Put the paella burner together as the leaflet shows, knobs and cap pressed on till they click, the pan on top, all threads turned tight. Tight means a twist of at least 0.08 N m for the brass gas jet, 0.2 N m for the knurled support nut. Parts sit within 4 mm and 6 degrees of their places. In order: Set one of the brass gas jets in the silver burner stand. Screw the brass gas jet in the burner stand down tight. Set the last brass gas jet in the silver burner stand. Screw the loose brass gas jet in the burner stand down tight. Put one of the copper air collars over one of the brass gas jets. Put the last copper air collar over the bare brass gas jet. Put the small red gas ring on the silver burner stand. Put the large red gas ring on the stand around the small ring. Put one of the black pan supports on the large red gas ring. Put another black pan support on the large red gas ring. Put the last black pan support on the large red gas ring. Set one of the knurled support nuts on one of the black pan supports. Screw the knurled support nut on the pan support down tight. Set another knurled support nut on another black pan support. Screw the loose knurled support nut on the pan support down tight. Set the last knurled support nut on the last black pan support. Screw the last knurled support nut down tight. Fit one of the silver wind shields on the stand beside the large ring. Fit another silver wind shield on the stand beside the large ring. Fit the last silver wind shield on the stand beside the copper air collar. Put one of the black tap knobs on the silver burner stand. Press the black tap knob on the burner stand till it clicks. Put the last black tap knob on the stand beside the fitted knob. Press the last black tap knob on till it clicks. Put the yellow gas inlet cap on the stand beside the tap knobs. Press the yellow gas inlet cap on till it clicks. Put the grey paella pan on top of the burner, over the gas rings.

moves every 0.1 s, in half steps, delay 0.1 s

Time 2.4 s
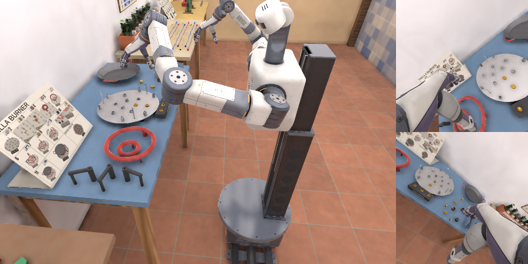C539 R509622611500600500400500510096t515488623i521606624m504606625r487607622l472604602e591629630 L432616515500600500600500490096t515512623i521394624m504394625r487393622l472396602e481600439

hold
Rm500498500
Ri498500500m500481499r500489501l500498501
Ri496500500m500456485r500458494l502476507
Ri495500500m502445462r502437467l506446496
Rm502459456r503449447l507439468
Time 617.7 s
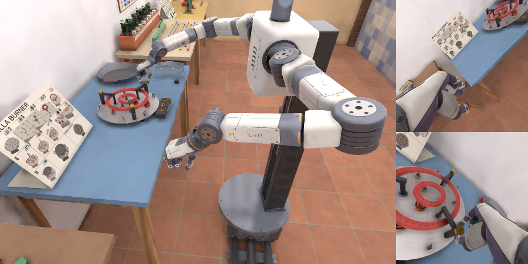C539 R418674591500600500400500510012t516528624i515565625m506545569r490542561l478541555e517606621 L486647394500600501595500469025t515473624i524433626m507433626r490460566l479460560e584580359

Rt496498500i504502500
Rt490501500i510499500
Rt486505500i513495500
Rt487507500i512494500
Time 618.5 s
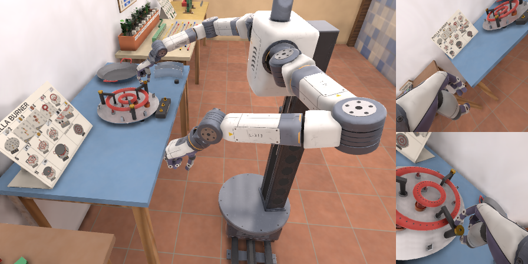C539 R418674591500600500400500510002t502535624i529558625m506545569r490542561l478541555e517606621 L486647394500600501595500469025t515473624i524433626m507433626r490460566l479460560e584580359

hold
Rt509506499i495493497
Rt510506498i495494497
Rt511506498i494494497
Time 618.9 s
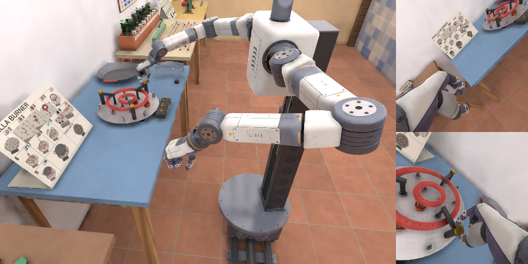C539 R418674591500600500400500510004t504533624i527559625m506545569r490542561l478541555e517606621 L486647394500600501595500469025t515473624i524433626m507433626r490460566l479460560e584580359

Rt511507498i494493497
Rt511508497i494492497
Rt511509497i495491497
Ri496491497
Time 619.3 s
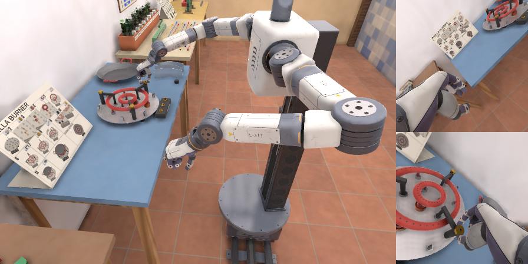C539 R418674591500600500400500510010t510529624i520563626m506545569r490542561l478541555e517606621 L486647394500600501595500469025t515473624i524433626m507433626r490460566l479460560e584580359

Rt505500500i496500500
Rt503498500i498503500
Rt502496500i499504500
Rt498497500i502503500
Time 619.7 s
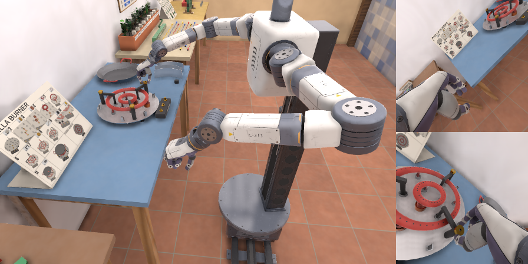C539 R418674591500600500400500510013t516527624i515565626m506545569r490542561l478541555e517606621 L486647394500600501595500469025t515473624i524433626m507433626r490460566l479460560e584580359

Rt492499500i507501500
Rt486503500i512497500
Rt486507500i513494500
Rt492508499i508493499
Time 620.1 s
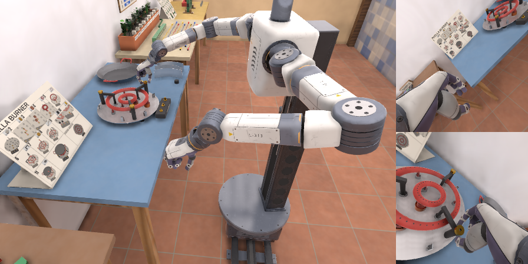C539 R418674591500600500400500510014t506526624i525566626m506545569r490542561l478541555e517606621 L486647394500600501595500469025t515473624i524433626m507433626r490460566l479460560e584580359

Rt500509499i501492498
Rt506510499i495490498
Rt508510499i494490498
Rt508506499i495493498
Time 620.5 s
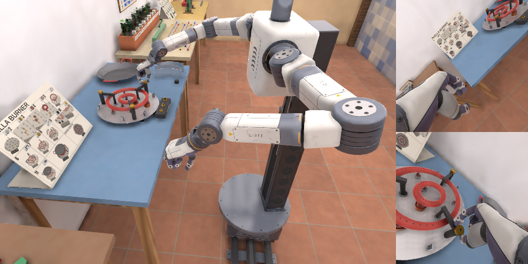C539 R418674591500600500400500510002t502534624i528558625m506545569r490542561l478541555e517606621 L486647394500600501595500469025t515473624i524433626m507433626r490460566l479460560e584580359

Rt509506499
Rt509506499i495494497
Rt510506498i495494497
Rt511506498i494493497
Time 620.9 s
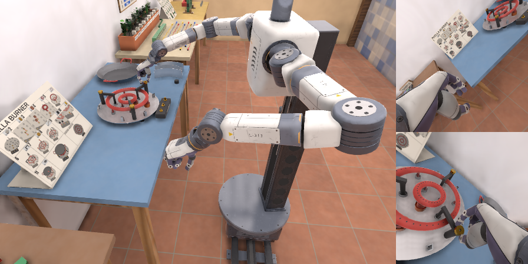C539 R418674591500600500400500510006t505532624i525560625m506545569r490542561l478541555e517606621 L486647394500600501595500469025t515473624i524433626m507433626r490460566l479460560e584580359

Rt511507498i494493497
Rt511508498i495492497
Rt510510497i496491497
hold
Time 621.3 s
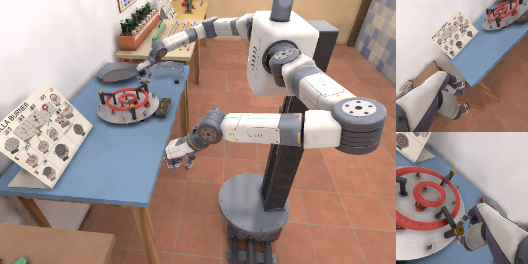C539 R418674591500600500400500510010t513529624i518563625m506545569r490542561l478541555e517606621 L486647394500600501595500469025t515473624i524433626m507433626r490460566l479460560e584580359

Rt503499500i497501500
Rt502496500i499504500
Rt500496500i500504500
Rt495498500i505502500
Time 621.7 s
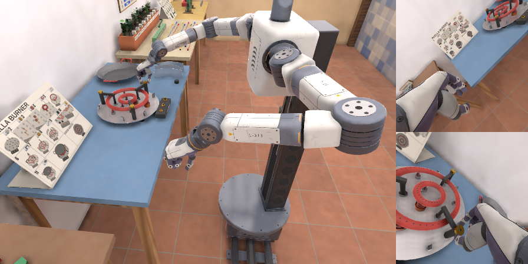C539 R418674591500600500400500510014t516526624i515566625m506545569r490542561l478541555e517606621 L486647394500600501595500469025t515473624i524433626m507433626r490460566l479460560e584580359

Rt489502500i511499500
Rt486506500i514495500
Rt489508499i510493499
Rt496508499i503492499
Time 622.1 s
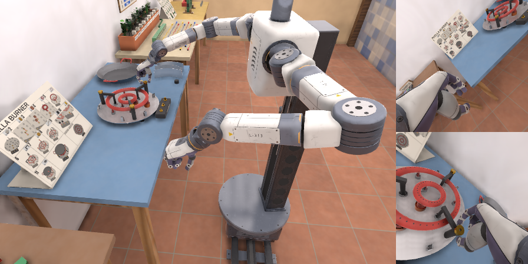C539 R418674591500600500400500510011t503528624i528564626m506545569r490542561l478541555e517606621 L486647394500600501595500469025t515473624i524433626m507433626r490460566l479460560e584580359

Rt504509499i497491498
Rt507510499i494490498
Rt509506500
Ri495493498
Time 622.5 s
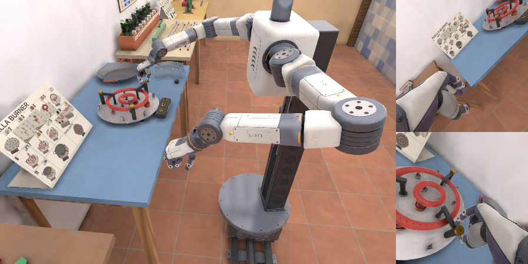C539 R418674591500600500400500510002t502534624i528558625m506545569r490542561l478541555e517606621 L486647394500600501595500469025t515473624i524433626m507433626r490460566l479460560e584580359

Rt509506499
R500502500t510506498i495494497
Rt510506498i494494497
Rt511507498i493493497
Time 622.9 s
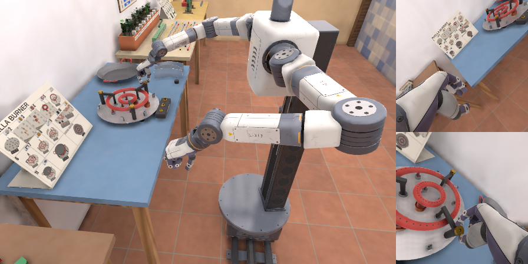C539 R418674591500600500400500510007t506532624i524561625m506545569r490542561l478541555e517606621 L486647394500600501595500469025t515473624i524433626m507433626r490460566l479460560e584580359

Rt511508498i494492497
Rt511509497i496491497
Ri497491497
Rt504500500i497501500
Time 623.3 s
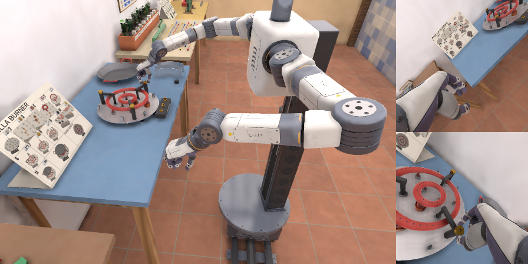C539 R418674591500600500400500510011t514529624i517563625m506545569r490542561l478541555e517606621 L486647394500600501595500469025t515473624i524433626m507433626r490460566l479460560e584580359

Rt502497500i498503500
Rt501496500i499504500
Rt498497500i503503500
Rt492500500i509500500
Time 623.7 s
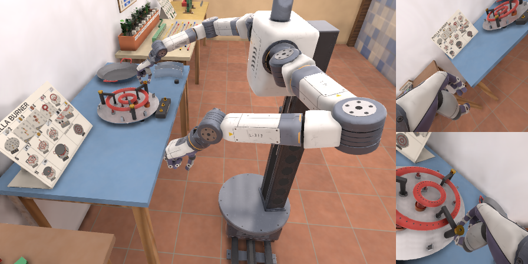C539 R418674591500600500400500510016t515525624i516567625m506545569r490542561l478541555e517606621 L486647394500600501595500469025t515473624i524433626m507433626r490460566l479460560e584580359

Rt486504500i513496500
Rt487507500i513494500
Rt493508499i507493499
Rt501509499i499492498
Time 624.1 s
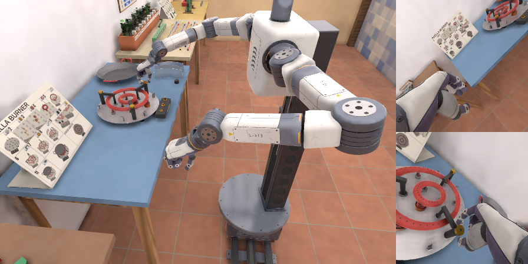C539 R418674591500600500400500510008t501531624i531562625m506545569r490542561l478541555e517606621 L486647394500600501595500469025t515473624i524433626m507433626r490460566l479460560e584580359

Rt507511499i495490498
Rt508510499i494490498
Rt508506499i495493498
Rt508506499
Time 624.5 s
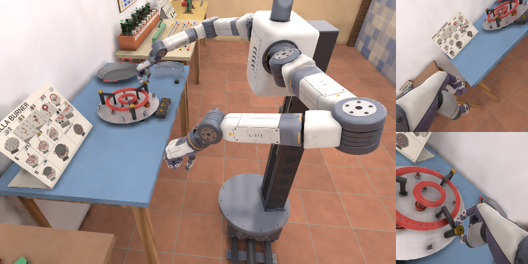C539 R418674591500600500400500510002t503534624i528558625m506545569r490542561l478541555e517606621 L486647394500600501595500469025t515473624i524433626m507433626r490460566l479460560e584580359

Rt509506499i495494497
Rt510506498i494494497
Rt512507498i494494497
Rt512508497i494493497
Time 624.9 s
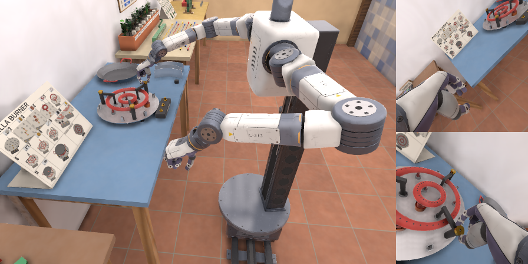C539 R418674591500600500400500510008t507531624i523562625m506545569r490542561l478541555e517606621 L486647394500600501595500469025t515473624i524433626m507433626r490460566l479460560e584580359

Rt511509497i495492497
Rt509510497i496491497
hold
Rt503499500i498502500
